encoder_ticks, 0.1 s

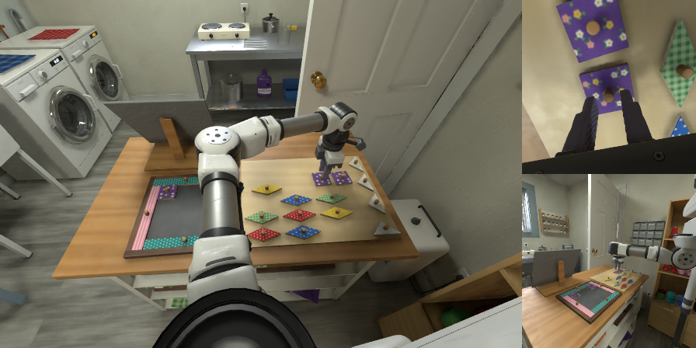R joints 0 91 95 82 88 85 19, 686 -383 872, 0 0 -100, -98 19 0, 26. Torso joints 643. Base. Camera 246 -22 1433, 65 -19 -74, -28 -96 0
2045,3082,3130,2984,3055,3017,2263,26,643,0,0,2048

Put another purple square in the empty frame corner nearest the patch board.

2045,3077,3135,2983,3059,3012,2263,26,643,0,0,2048
